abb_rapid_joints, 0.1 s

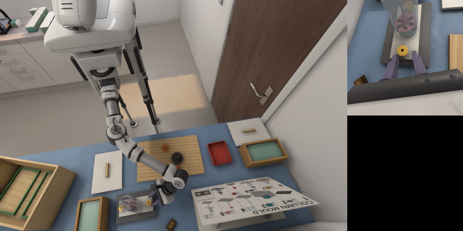R joints -3 89 -102 51 -120 108 125, 880 172 39, 21 -68 -70, -96 -28 0, 32. Torso joints 668. Base. Camera 985 313 932, -55 3 -83, 15 99 -5
MoveAbsJ [-3.5,88.7,-101.6,51.0,-120.4,107.9,124.9], vmax, fine, tool0;
g_MoveTo 31.6;
Set_torso [668.3];
Set_base [0.0,0.0,0.0];

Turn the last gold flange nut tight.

MoveAbsJ [0.1,89.1,-101.8,54.6,-120.5,107.5,125.0], vmax, fine, tool0;
Set_base [0.1,0.1,0.0];
